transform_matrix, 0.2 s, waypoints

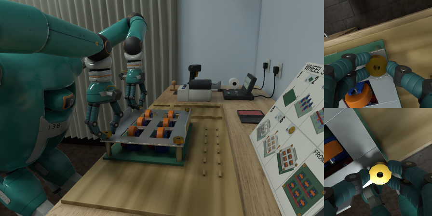R 393 -133 848, 1 -3 -100, -49 -87 2, 19, tips 0 -18 145, 12 19 146, -12 18 146. L 393 146 849, 2 -2 -100, 34 94 -1, 18, tips 0 18 145, 12 -17 146, -12 -17 146. Base. Camera 680 -649 1083, -22 93 -29, 98 22 -4
right matrix: 0.872 -0.489 0.012 0.393 -0.488 -0.872 -0.028 -0.133 0.024 0.019 -1.000 0.848; gripper: 0.019; thumb: 0.000 -0.018 0.145; index: 0.012 0.019 0.146; middle: -0.012 0.018 0.146
left matrix: -0.940 0.339 0.017 0.393 0.339 0.941 -0.021 0.146 -0.023 -0.014 -1.000 0.849; gripper: 0.018; thumb: 0.000 0.018 0.145; index: 0.012 -0.017 0.146; middle: -0.012 -0.017 0.146
base: 0.000 0.000 0.000

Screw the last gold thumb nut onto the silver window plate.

right matrix: 0.872 -0.489 0.012 0.393 -0.489 -0.872 -0.027 -0.133 0.023 0.017 -1.000 0.847; gripper: 0.004; thumb: 0.000 0.005 0.134; index: 0.012 0.001 0.139; middle: -0.012 -0.001 0.139
left matrix: -0.941 0.339 0.017 0.393 0.339 0.941 -0.021 0.146 -0.023 -0.014 -1.000 0.848; gripper: 0.003; thumb: 0.000 -0.001 0.136; index: 0.012 -0.003 0.141; middle: -0.012 -0.001 0.139
